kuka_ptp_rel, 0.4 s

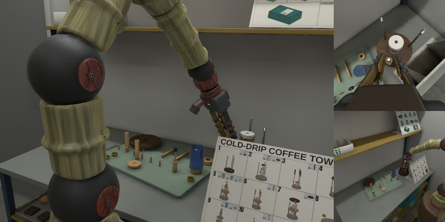R joints 22 -4 31 100 -32 30 56, 559 -287 1057, 30 -40 -87, -80 -60 0, 31. Torso joints 182. Base. Camera -361 -225 1397, 94 17 -28, 19 -98 2

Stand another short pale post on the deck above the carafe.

PTP_REL {A1 -1.17, A2 -2.77, A3 -1.17, A4 1.63, A5 1.35, A6 2.48, A7 -0.76}
GRIP(35.9)
